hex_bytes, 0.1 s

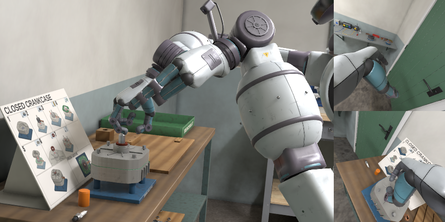R -81 334 1490, 1 100 -1, -95 1 -32, 10, tips 24 36 133, 26 79 135, 9 55 93. L -34 148 997, -78 61 14, 14 -4 99, 68, tips 21 2 153, 21 -118 155, 9 -54 93. Base. Camera 1380, 1 17 99, 100 -7 0

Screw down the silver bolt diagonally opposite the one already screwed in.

7BC80F7FB812810712EB28008008008008008008008008008008008008008008006E1800800800800800800800800800800800800
